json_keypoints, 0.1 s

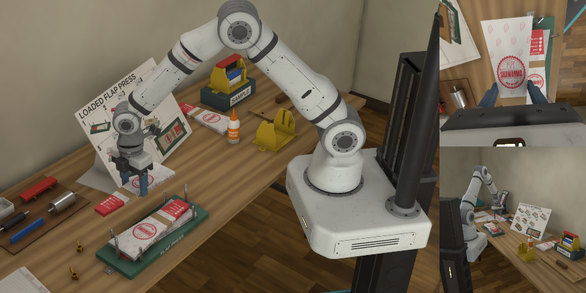R 604 -73 940, 0 0 -100, -67 74 0, 61. Base. Camera 587 1209 1943, -14 -81 -57, -99 17 0
{"arm": {"points": [604.5, -73.3, 1060.1, 631.3, -103.5, 940.1, 577.2, -43.4, 940.1]}, "base": [0.0, 0.0, 0.000]}

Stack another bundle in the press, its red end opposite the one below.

{"arm": {"points": [599.5, -67.3, 1057.8, 625.3, -96.4, 937.8, 573.3, -38.6, 937.8]}}
